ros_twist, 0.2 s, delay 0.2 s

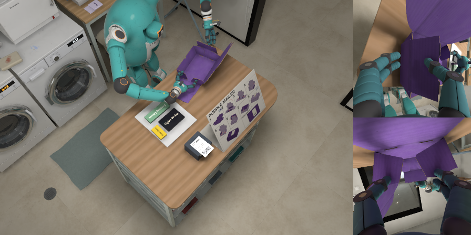R 468 -147 958, 3 96 -28, -99 6 12, 90, tips 0 -54 146, 12 53 147, -12 53 147. L 487 147 1004, 44 -52 -73, -5 -83 56, 50, tips 0 34 146, 12 -32 146, -12 -34 146. Base. Camera 1010 -1207 2575, -26 41 -87, 88 47 -4

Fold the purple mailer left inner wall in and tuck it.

right_twist: {linear: {x: -0.001, y: 0.034, z: 0.002}, angular: {x: 0.00, y: 0.00, z: 0.00}}
right_gripper: {position: 0.090}
right_thumb: {thumb_x: 0.000, thumb_y: 0.000, thumb_z: 0.000}
right_index: {index_x: 0.000, index_y: 0.000, index_z: 0.000}
right_middle: {middle_x: 0.000, middle_y: 0.000, middle_z: 0.000}
left_twist: {linear: {x: 0.000, y: 0.000, z: 0.000}, angular: {x: 0.00, y: 0.00, z: 0.00}}
left_gripper: {position: 0.050}
left_thumb: {thumb_x: 0.000, thumb_y: 0.000, thumb_z: 0.000}
left_index: {index_x: 0.000, index_y: 0.000, index_z: 0.000}
left_middle: {middle_x: 0.000, middle_y: 0.000, middle_z: 0.000}
cmd_vel: {linear: {x: 0.000, y: 0.000}, angular: {z: 0.00}}
